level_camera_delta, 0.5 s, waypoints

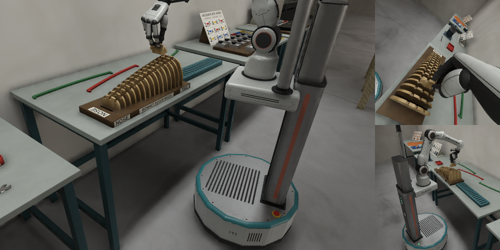R -132 325 1341, 2 100 4, -56 5 -83, 2, tips 21 54 177, 34 77 178, 9 79 178, -15 61 80, -31 60 72. Base. Camera 1381, 3 51 86, 100 -6 0

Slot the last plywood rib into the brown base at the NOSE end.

R393542339501500501498t503516495i498492497m499493497r501500499l501500500 B500500500
